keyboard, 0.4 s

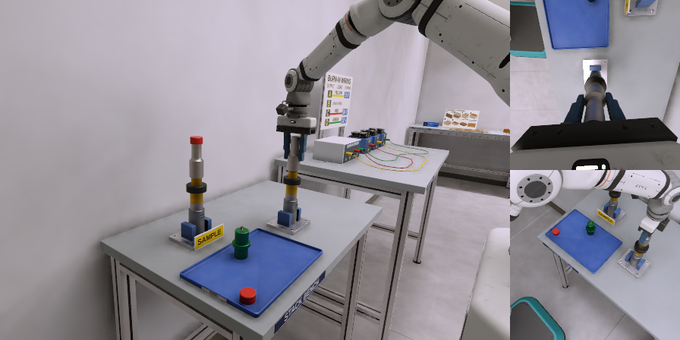R 130 184 932, 1 100 -1, -84 1 54, 39. Base. Camera 417, 1 24 97, 100 -5 0

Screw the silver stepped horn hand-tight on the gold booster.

> e2 x10
